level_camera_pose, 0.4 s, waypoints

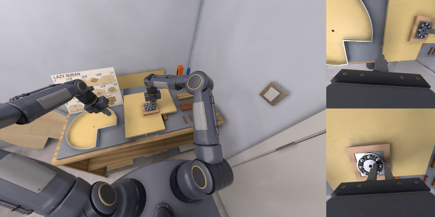R -73 639 537, 0 100 0, 97 0 25, 19. L -328 538 380, 26 96 6, 93 -26 25, 0. Base. Head -14 52. Camera 739, 0 79 61, 100 0 0
R482660384500600500597500525019 L418635345526596506593474525000 B500500500 E500500

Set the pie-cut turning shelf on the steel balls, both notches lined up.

R485657385500600500597500526036 L415637344523597505596477517030
